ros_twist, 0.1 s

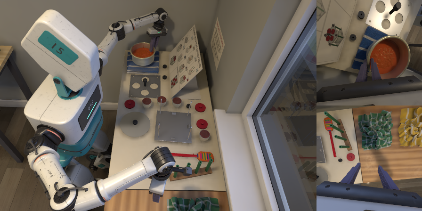R 520 -240 238, 0 0 -100, 0 -100 0, 68. L 232 729 96, -15 -15 -98, -70 -68 21, 12. Base. Camera 558 -571 1172, -12 61 -78, 97 25 5

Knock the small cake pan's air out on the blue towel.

right_twist: {linear: {x: 0.000, y: 0.000, z: 0.000}, angular: {x: 0.00, y: 0.00, z: 0.00}}
right_gripper: {position: 0.068}
left_twist: {linear: {x: -0.002, y: -0.002, z: 0.010}, angular: {x: 0.00, y: 0.00, z: 0.00}}
left_gripper: {position: 0.046}
cmd_vel: {linear: {x: 0.000, y: 0.000}, angular: {z: 0.00}}
